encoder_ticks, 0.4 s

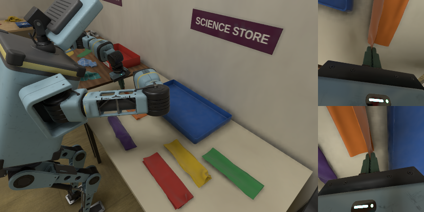R joints 126 44 -106 113 83 -75 -17, 488 -191 65, 11 0 -99, 99 -3 11, 2. L joints 124 22 -100 104 86 -79 -10, 489 54 82, 11 -1 -99, -99 4 -11, 2. Torso joints 369. Base. Camera -14 -845 714, 54 58 -62, 74 -67 2
3480,2544,844,3339,2994,1189,1850,2,3460,2302,906,3229,3024,1147,1932,2,369,0,0,2048

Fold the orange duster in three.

3460,2573,816,3452,2838,1213,1971,3,3446,2316,863,3357,2875,1170,2075,3,369,0,0,2048
